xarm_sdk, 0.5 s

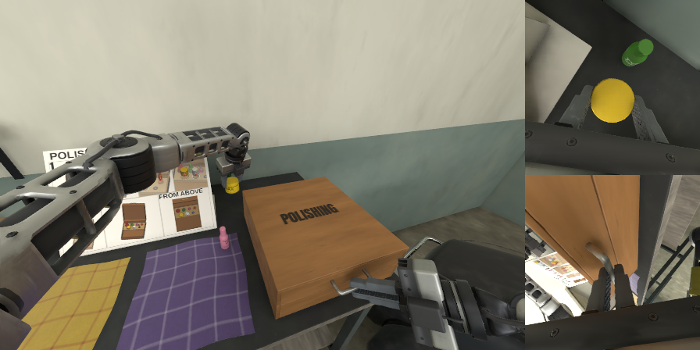R 353 -112 88, 23 84 -49, -52 -32 -79, 8. L 647 280 91, 22 27 -94, 78 -62 1, 53. Base. Head 15 30. Camera 127 23 450, 84 22 -50, 25 -97 0
right.set_servo_cartesian([352.5, -112.4, 87.5, -122.0, 21.0, -28.3])
right.set_gripper_position(59)
left.set_servo_cartesian([646.5, 279.6, 91.3, 179.7, -20.1, 51.7])
left.set_gripper_position(409)
base.move(0.0, 0.0, 0.0)
head.move(14.6, 30.2)

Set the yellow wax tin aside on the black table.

right.set_servo_cartesian([354.3, -112.8, 88.2, -121.7, 21.0, -28.5])
right.set_gripper_position(0)
left.set_servo_cartesian([563.9, 257.3, 168.2, 179.8, -19.9, 51.9])
left.set_gripper_position(332)
